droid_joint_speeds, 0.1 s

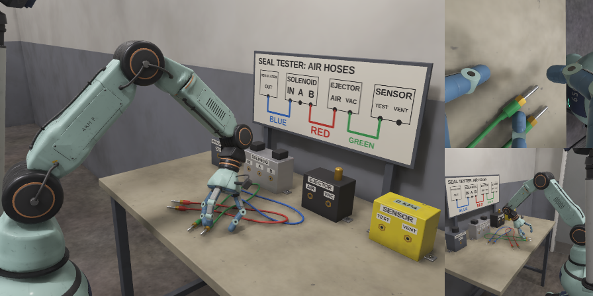R joints 9 29 97 160 -74 32, 360 -151 880, -51 -28 -81, -77 56 30, 70, tips 0 -44 145, 37 21 145, -37 21 145. Torso joints 196. Base. Camera -160 -843 1388, 59 75 -32, 79 -62 0

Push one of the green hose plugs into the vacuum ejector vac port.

[0.00, 0.08, -0.01, 0.00, 0.06, 0.02, 0.62, 0.000, 0.045, -0.036, -0.048, -0.027, -0.048, 0.053, -0.027, -0.048, 0.000, 0.000, 0.000, 0.00]
